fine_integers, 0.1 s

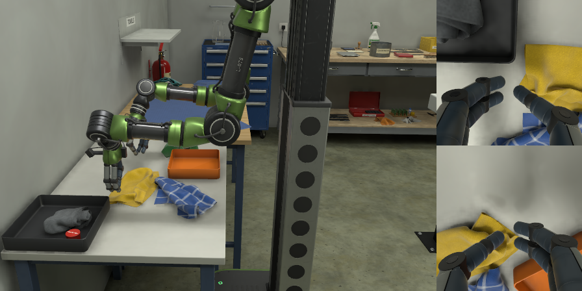R 479 -145 89, 0 0 -100, -49 -87 0, 12, tips 0 -15 145, 12 14 146, -12 13 147. L 493 154 89, 0 0 -100, -9 -100 0, 11, tips 0 14 145, 12 -14 147, -12 -14 146. Base. Camera 164 1305 686, 0 -93 -37, -100 -1 1
47929,-14518,8863,30368,-7925,-57,1166,0,-1503,14530,1152,1431,14645,-1152,1314,14662,49273,15407,8852,31380,-1454,-50,1122,0,1418,14550,1151,-1380,14658,-1152,-1448,14645,0,0,0

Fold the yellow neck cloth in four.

49335,-11999,7138,30712,-6445,-66,395,0,-1044,14481,1151,1042,14648,-1152,935,14613,50938,12848,7166,31394,1154,60,459,0,1090,14500,1152,-1067,14658,-1151,-1058,14648,26,-3,-1
